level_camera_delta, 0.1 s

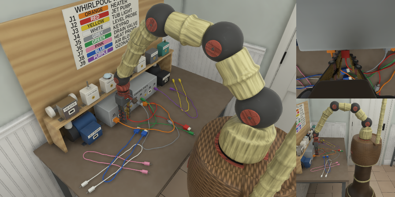R -134 876 890, 0 100 0, 61 0 79, 27. Base. Camera 1777, 0 64 77, 100 1 0

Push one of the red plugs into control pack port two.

R499500501500500500473
